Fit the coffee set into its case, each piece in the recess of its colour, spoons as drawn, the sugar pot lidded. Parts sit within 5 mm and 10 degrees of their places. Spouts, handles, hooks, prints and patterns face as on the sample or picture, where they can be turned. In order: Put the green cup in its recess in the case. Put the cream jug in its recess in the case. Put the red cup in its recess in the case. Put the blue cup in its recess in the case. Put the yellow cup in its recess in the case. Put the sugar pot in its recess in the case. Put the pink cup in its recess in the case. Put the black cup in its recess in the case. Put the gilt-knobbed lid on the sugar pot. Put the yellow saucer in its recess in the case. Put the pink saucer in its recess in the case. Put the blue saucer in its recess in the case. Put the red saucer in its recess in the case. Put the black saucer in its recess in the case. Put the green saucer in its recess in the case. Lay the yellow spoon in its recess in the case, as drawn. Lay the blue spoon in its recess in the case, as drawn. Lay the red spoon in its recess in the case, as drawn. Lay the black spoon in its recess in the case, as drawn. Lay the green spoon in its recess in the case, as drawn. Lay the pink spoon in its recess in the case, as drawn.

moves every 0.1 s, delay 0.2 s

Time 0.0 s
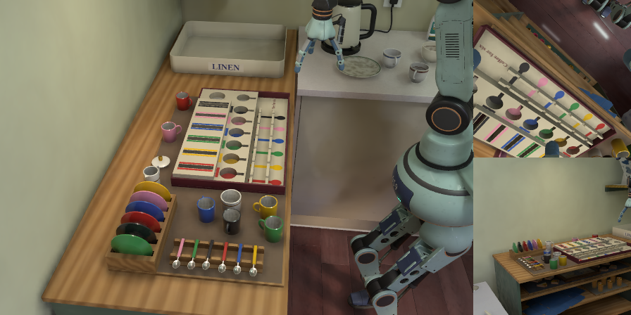C539 R563674581500600500510500400142t500418647i571541647m429541647e632591531

hold
R500497500
R499489500e500489500
R499482500500500501500e500479501
R498481500e500475502
R499491500500500499500e499483502
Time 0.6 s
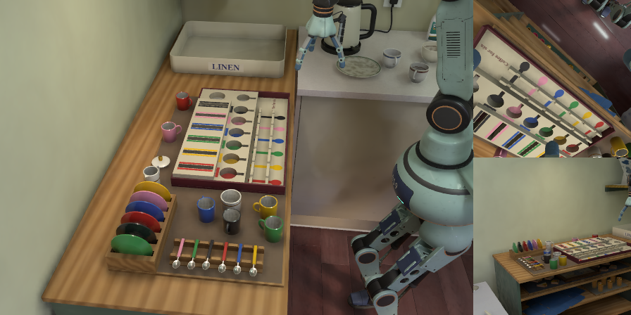C539 R563669581499600500510500400142t500418647i571541647m429541647e632587531

hold
R503501500
hold
hold
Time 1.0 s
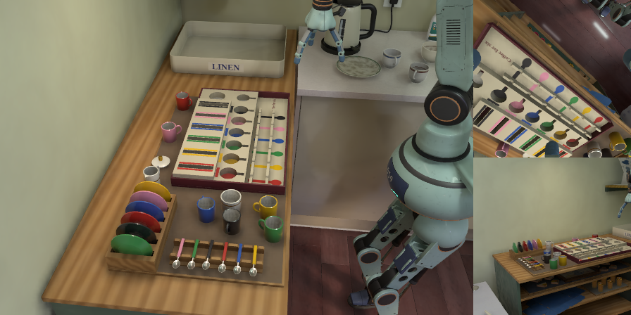C539 R562667581500600500510500400142t500418647i571541647m429541647e632582531

hold
B502500499
B510501492
B523503481
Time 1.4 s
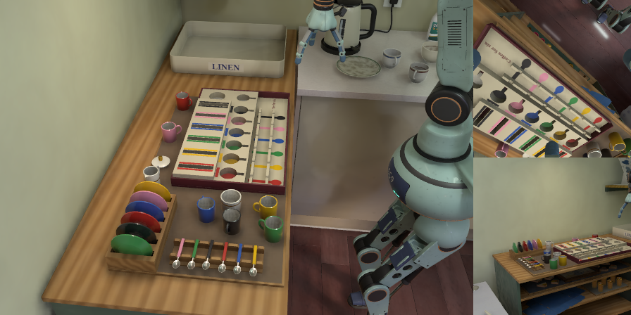C539 R563667581499600500510500400142t500418647i571541647m429541647e632583531

B539505468
B550507460
B556507455
R499501500 B555506456
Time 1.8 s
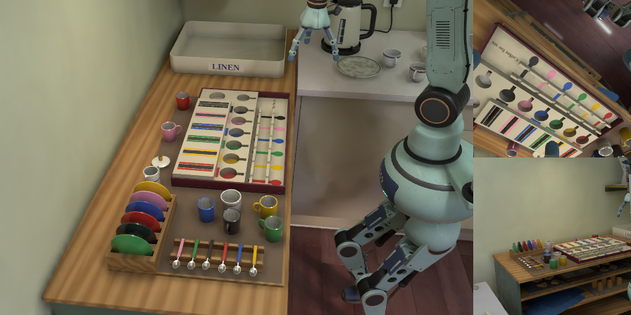C539 R554666585499600500501500400142t500418647i571541647m429541647e618583529

B548505460
B537505469
B523503481
hold
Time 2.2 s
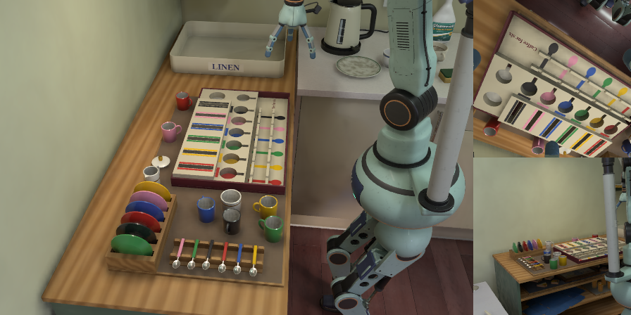C539 R540667591500600500489500401142t500418647i571541647m429541647e598582529

hold
hold
hold
hold
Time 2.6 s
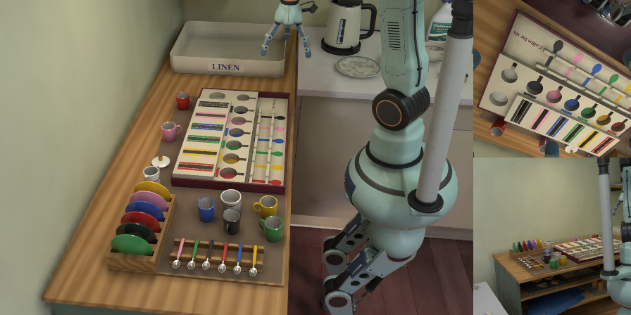C539 R540667592499600500488500401142t500418647i571541647m429541647e596583529

hold
hold
hold
hold
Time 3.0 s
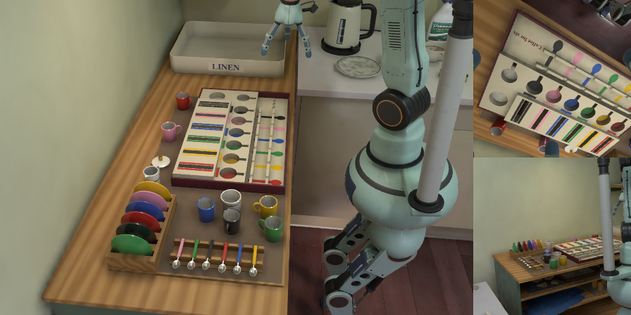C539 R539667592499600500488500401142t500418647i571541647m429541647e596583529

hold
R499501496500499500500t500508500i493496500m507496500
R499502490500497500500t500512500i490494500m510494500
R497504477500492500500t500511500i490495500m510495500
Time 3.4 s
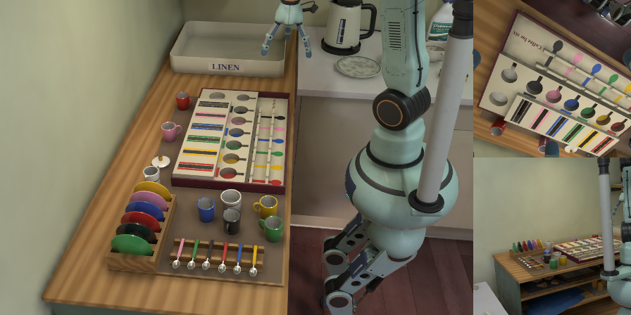C539 R539667592499600500489500401142t500420647i569540647m431540647e596582529

R494507463500487500500t500508499i491495499m509495499
R492510450500483500500t500506500i491495500m509495500
R491511442500480500500t500505500i491494500m509494500
R491511440500479500500t500506500i490494500m510494500
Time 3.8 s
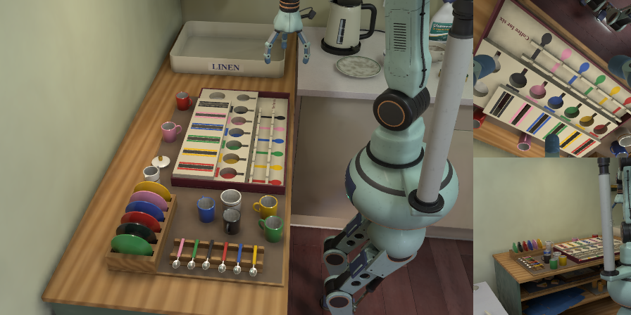C539 R537670576500600500507500400114t500434647i556532647m444532647e601581522

R491511440499479500500t500507500i490494500m510494500
R491512439499479500500t500508500i490494500m510494500
R491512438499479500500t500508500i490494500m510494500
R492512439499479500500t500508500i491495500m509495500
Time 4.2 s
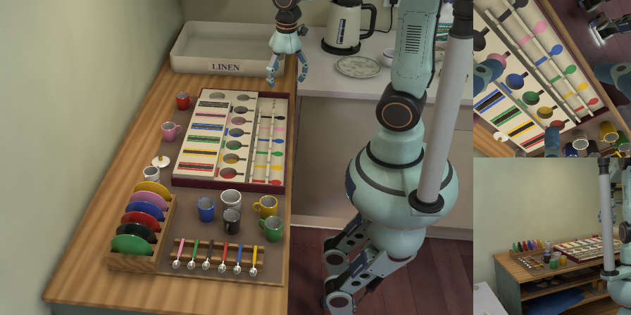C539 R533675550500600501538501407090t500442647i544525647m456525647e608580517

R492512439499479501500t500508500i496498500m504498500
R492512438498478501500t500508500i497498500m503498500
R492512439498479500500t500503500
R491512438499479500500t500507499i488493497m512493497
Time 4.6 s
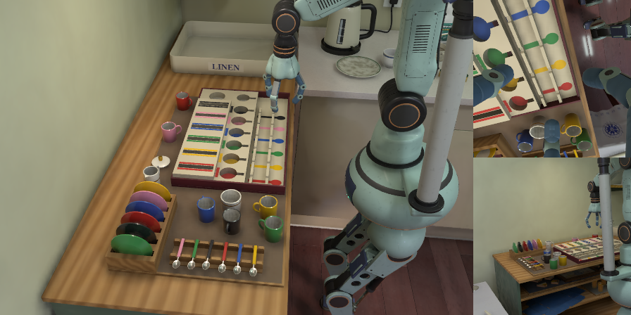C539 R530680523500600501565501424072t500452647i537521647m463521647e609580518

R491512438499479500500t500505500i499500500m501500500
R492512438499479500500t500505500
R492512439499479500500t500503500
R493512438498479500500i502501500m498501500
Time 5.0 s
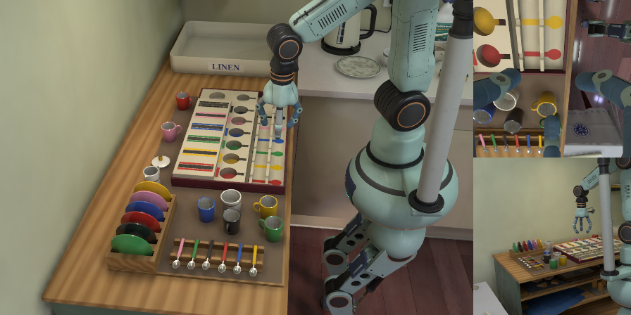C539 R527685500500600501583501445060t500458646i531518646m469518646e603581518

R493515437498479500500
R492526437499478500500
R492538439499479500500
R493548445499481500500
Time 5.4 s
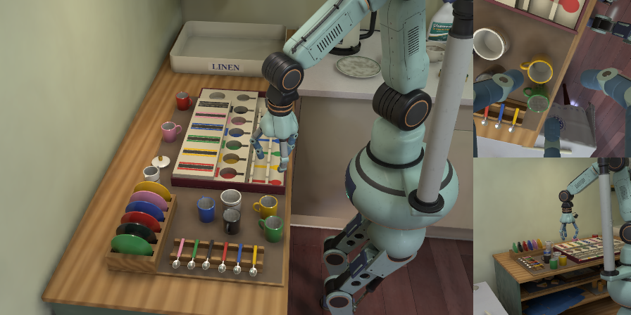C539 R524693470500600501598500478064t500460646i534520647m466520647e588584508

R495551454499485500500
R497539469499490500500
R498522484498495500500
R499509495
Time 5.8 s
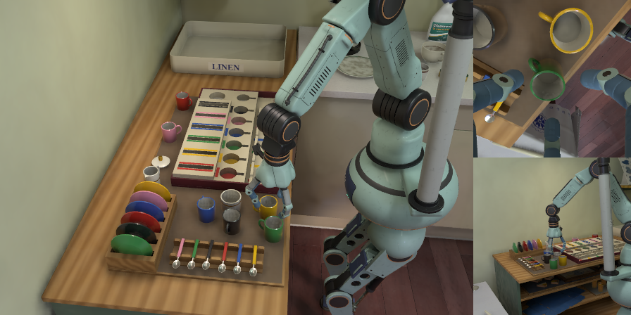C539 R523712450501600501600499500064t500460646i534520647m465520647e573593493

R499503499499499501500
hold
R500500500500500500500
hold
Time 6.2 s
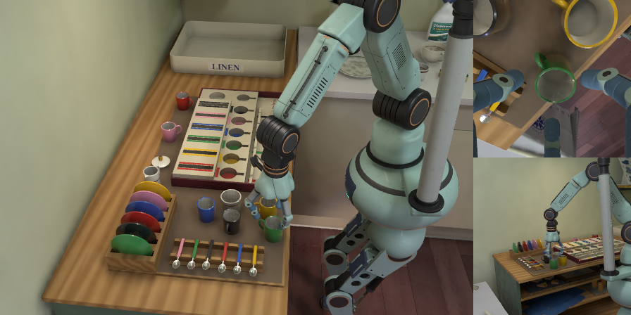C539 R522714449500600500600500503064t500460646i534520647m465520647e572594492

R500501501
R501503500
R502511499
R503518499
R502517500500501500500
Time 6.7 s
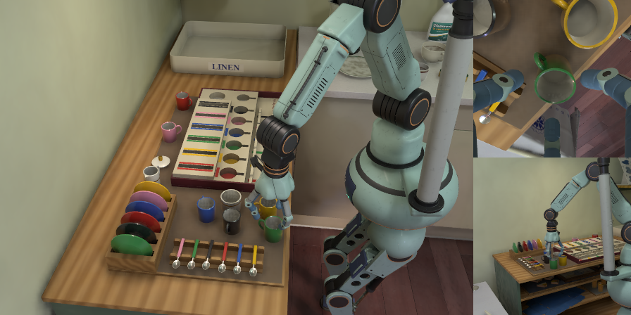C539 R523715449500600500600500503064t500460646i534520647m465520647e571595491

R501511500
R500506500
hold
hold
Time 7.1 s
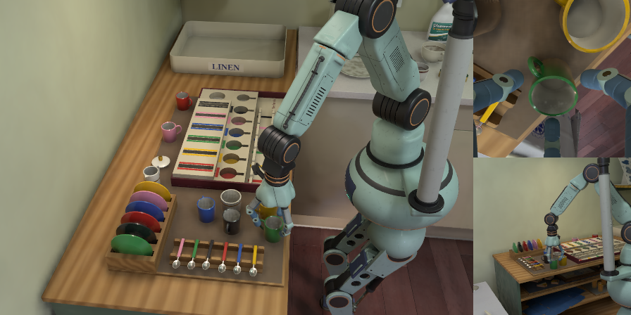C539 R523722449500600500600500502064t500460646i534520647m465520647e569597490

hold
Rt500505500i496498500m504498500
hold
Rt500504500i496497500m504498500
Rt500504500i496497500m504497500
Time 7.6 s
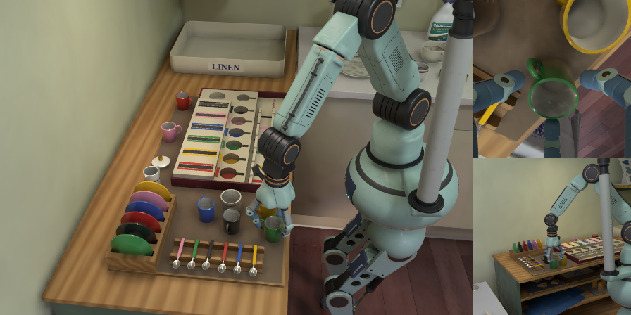C539 R523722449500600500600500502058t500464646i532519647m468519647e569597490

Rt500504500i496498500m504497500
Rt500504500i496498500m504498500
Rt500504500i496498500m504498500
Rt500504500i500501500m501500500
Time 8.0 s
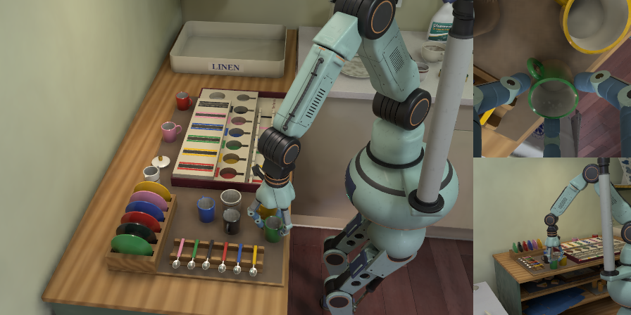C539 R523722449500600500600500502048t500468646i528516647m472516647e569597490

Rt500501500i498499499m502499499
Rt500505498i492495497m508495497
Rt500508497i486491495m513492495
Rt500510497i485491495m515492495
R500496500t500510497i486493495m514492495
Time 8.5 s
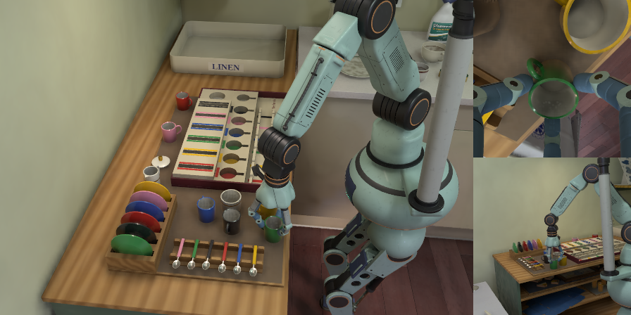C539 R523722449500600500600500502045t500470646i527515646m473515646e569597490

R500490500m513493495
R500479502500501500500
R499467505500504500500
R496460514500512500500
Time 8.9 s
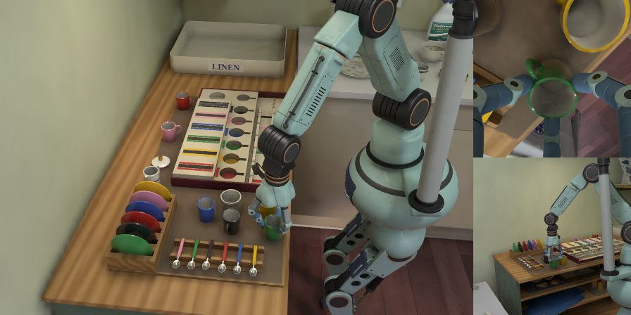C539 R523719449500600500600500501044t500470646i527515646m474515646e571595491

R492460527500524500500
R489469540500535500500
R486484549500544500500
R484495553501548499500
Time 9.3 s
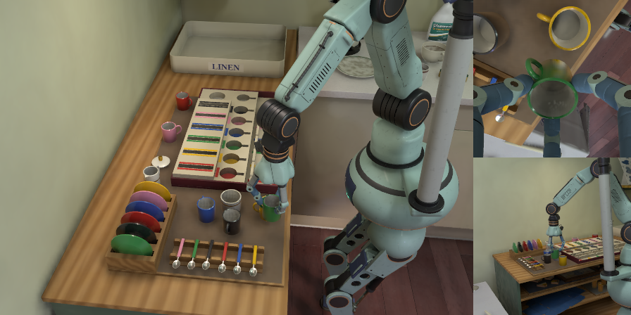C539 R521703457499600499597500475044t500471646i527515646m474515646e579588501

R483499555501550499500
R483500556501550500500
R484500556501550500500
R484500555501550500500
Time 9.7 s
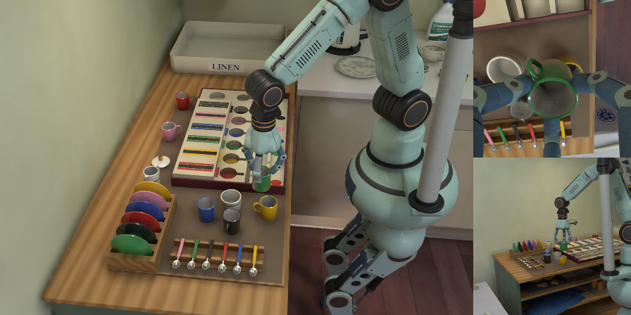C539 R514700480500600499556499417044t500471646i526515646m474515646e580587510

R483500555501550501500
R483501555501550501500
R483501556501550500500
R483501555501549500500
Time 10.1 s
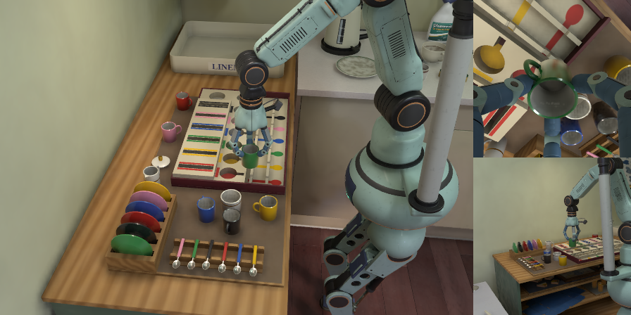C539 R507700505500600499485499401043t500471646i526515646m474515646e577588516

R483503555501550500500
R486512549501545500500
R488524542501538500500
R491528528501526501500
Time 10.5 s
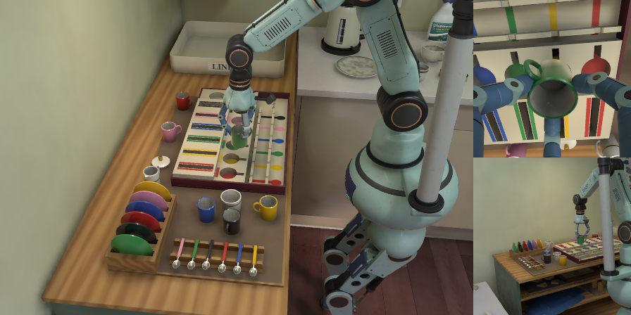C539 R499701528500600499422500438043t500471646i526515646m474515646e571591523

R495522514501513501500
R499513505
R500505501500501500500
hold
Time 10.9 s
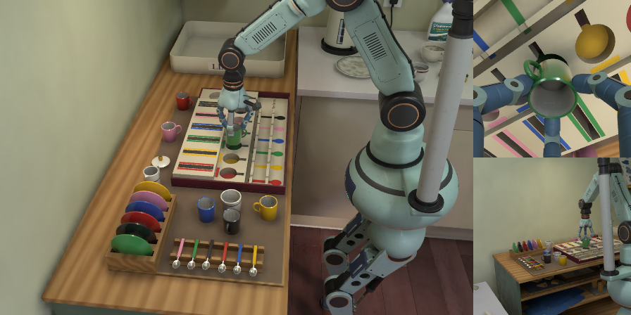C539 R496711539500600500406500467043t500471646i526515646m474515646e564595526

Rt500510496m512492495
R500500499
hold
hold
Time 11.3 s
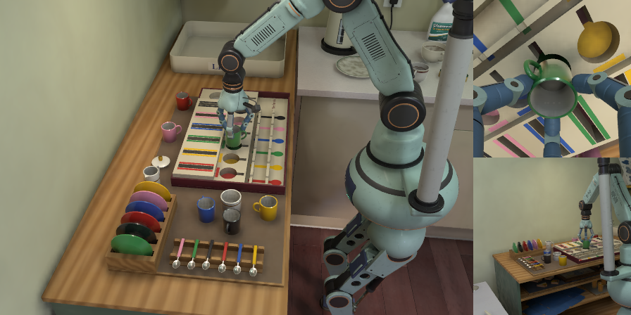C539 R496712539500600500406500467043t500471646i526515646m474515646e564595526

hold
R500500499
hold
hold
hold
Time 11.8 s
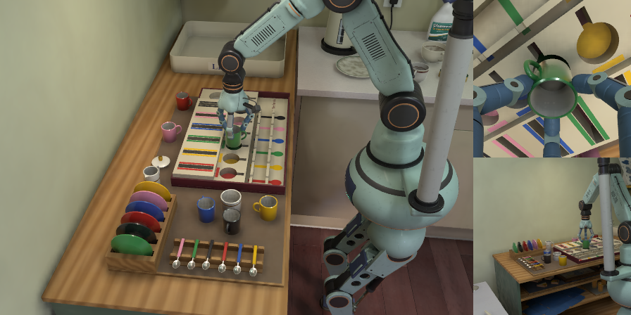C539 R496712539500600500406500467043t500471646i526515646m474515646e564595526

R500501500500503500500
R501503500500508500500
R501505500500508500500
R500505500500504500500
R500505500i487491495
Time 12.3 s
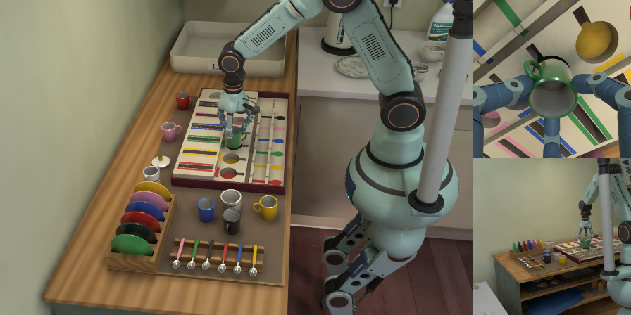C539 R496713539500600500403500474043t500471646i526515646m474515646e563596526

R500505500
R500506500
R500506500
R500505500
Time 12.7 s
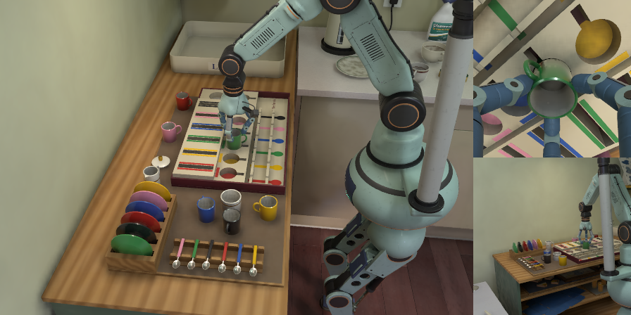C539 R496715539500600500403500476043t500471646i526515646m474515646e562597527

R500505500
R500505500
R500505500
R500505500
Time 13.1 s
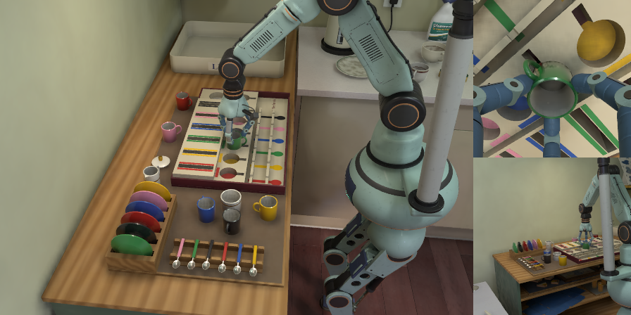C539 R496718539500600500403500476043t500471646i526515646m474515646e561598527

R500505500
R500504500
R500502500
hold
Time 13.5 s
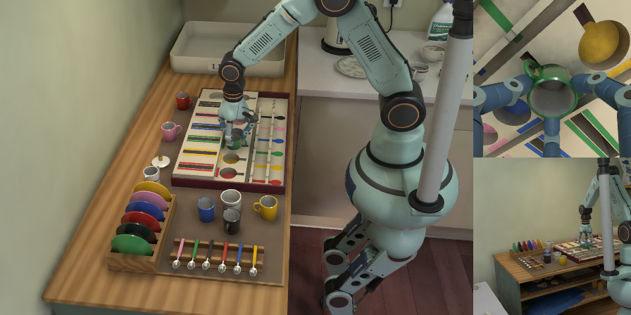C539 R496720539500600500403500476043t500471646i526515646m474515646e560598527

hold
R500501500t500505498i494496498m506496498
R500502500t500499500i499500500m501500500
R500501500t500498500i502501500m498501500
R500499500t500496500i503502500m496502500
R500494500t500494500i506503500m494503500
R500487500i505503500m495503500
R497479498500498500500
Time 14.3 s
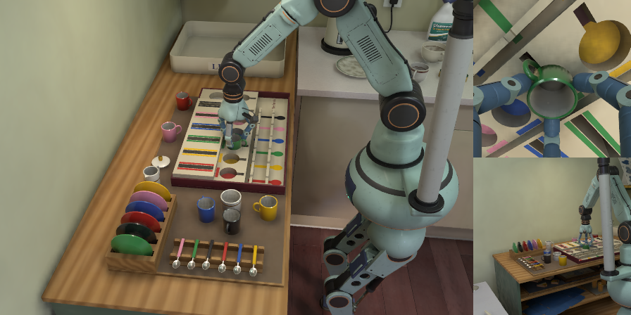C539 R496720539500600500403500476050t500467646i529516646m471516646e560598527

R492474495500495500500
R480480487500487501500
R469491479500478501500
R458498471500471501500
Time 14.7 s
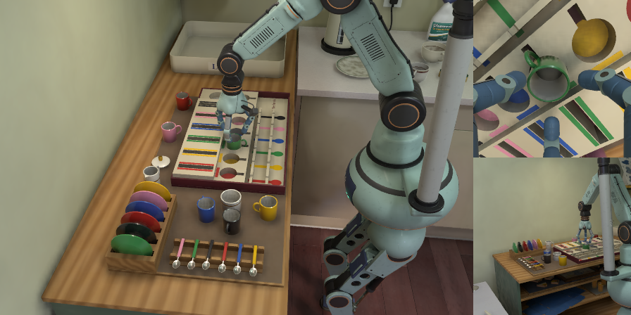C539 R494711537500600500405500470059t500463646i533519646m467518646e562596525

R451499467500467502500
R449500465500464502500
R450500466501465502500
R449500466501465503500
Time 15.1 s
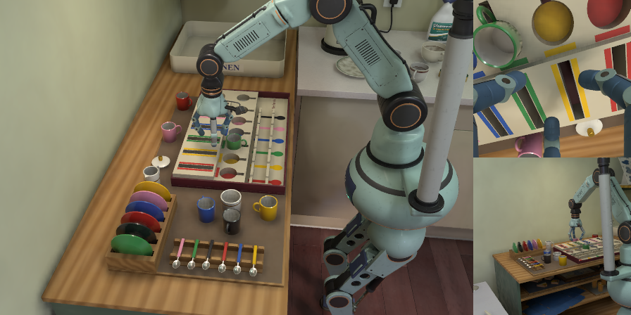C539 R478709526498600500423498436059t500463646i533519646m467519646e554602522

R449501466501464503500
R450501466501465502500
R451501467501466502500
R458503472501472503500
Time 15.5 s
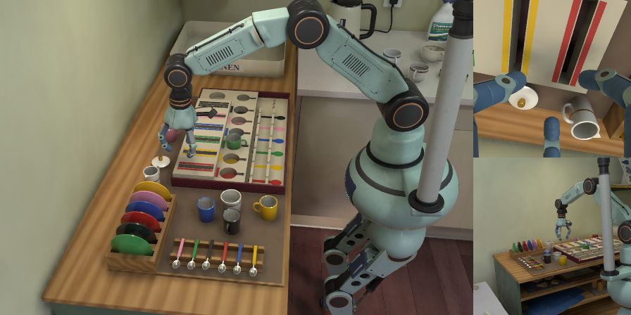C539 R453709509496600500473499404059t500463646i533519646m467519646e536622514

R468506479501478503500
R481508487501487502500
R491509495500495501500
R497506499
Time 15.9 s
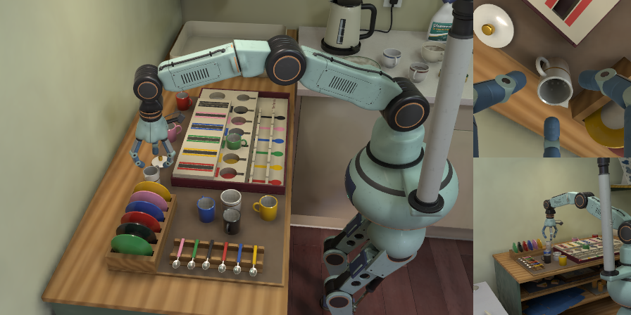C539 R437711498494600499512500401059t500463646i533519646m467519646e527641508

hold
hold
hold
hold
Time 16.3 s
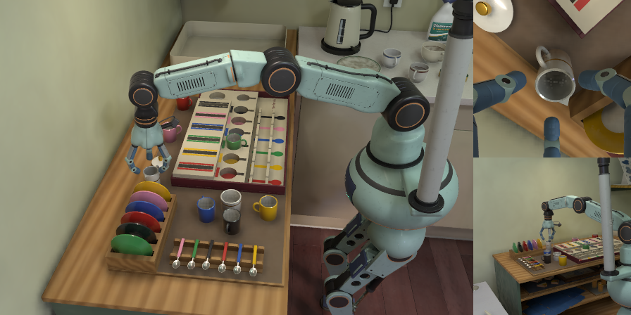C539 R436714497493600499514500401059t500463646i533519646m467519646e526643508

hold
R500500501
hold
hold
hold
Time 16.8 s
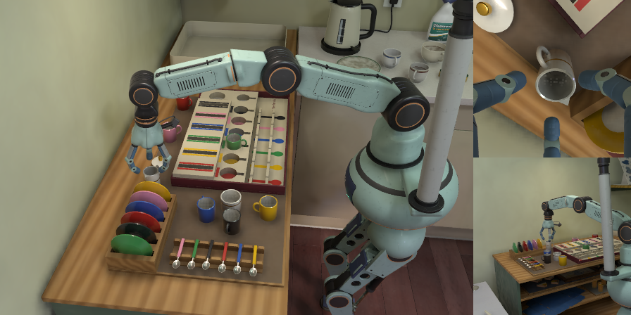C539 R436714497493600499514500401059t500463646i533519646m467519646e526643508

hold
R500501500
R501508499
R501515498
R501516498
R501513499
R500507500
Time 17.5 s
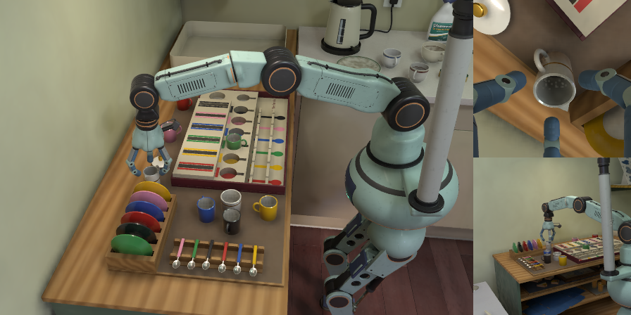C539 R436718497493600499514500401059t500463646i533519646m467519646e526643508

hold
hold
hold
Rt500504500i496498500m504498500
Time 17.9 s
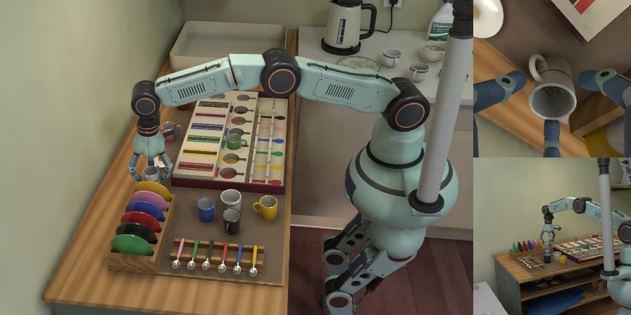C539 R436720497493600499514500401059t500463646i533519646m467519646e526644508

hold
Ri496498500
Rt500503500i496498500m504498500
Rt500503500i496498500
Rt500503500i496498500m504498500
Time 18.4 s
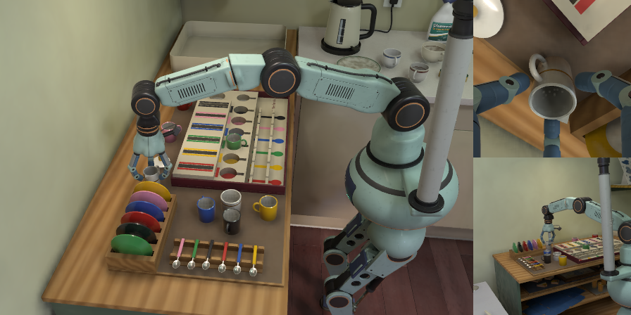C539 R436720497493600499514500401050t500467646i529516646m471516646e526644508

Rt500503500i496498500m503498500
Rt500503500i496498500m503498500
Rt500499500i499499500m501500500
Rt500503499i494496498m506497498
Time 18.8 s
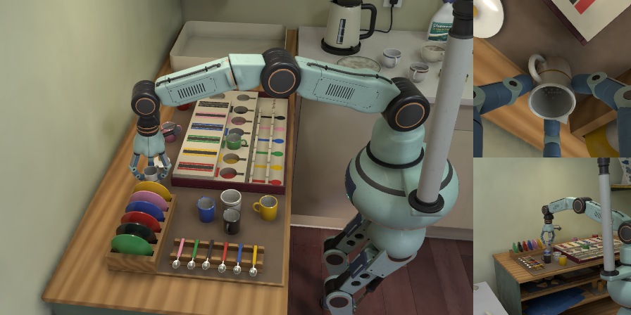C539 R436720497493600499514500401043t500470646i525515647m474515646e526644508

Rt500508498i489493496m511494496
Rt500511496i486492494m514493494
R500497500t500510497m513493495
R501492501500501500500
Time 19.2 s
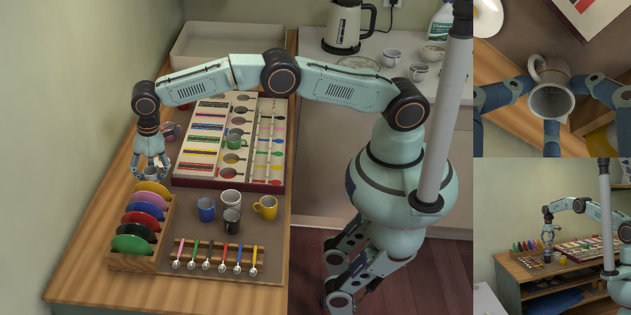C539 R436720497493600499514500401041t500471646i524514646m475514646e526644508

R504481507500503500500
R510468516500505500500
R518463528500509500500
R525466540500513499500
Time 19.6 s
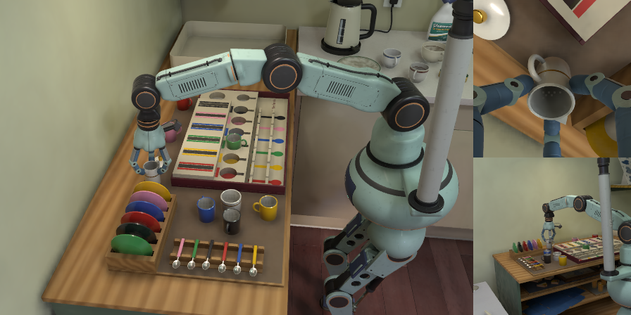C539 R438713500493600499510500400041t500471646i524514646m475514646e528637510

R529476549500516499500
R531489551500517499500
R532497552500517499500
R532499552500517499500
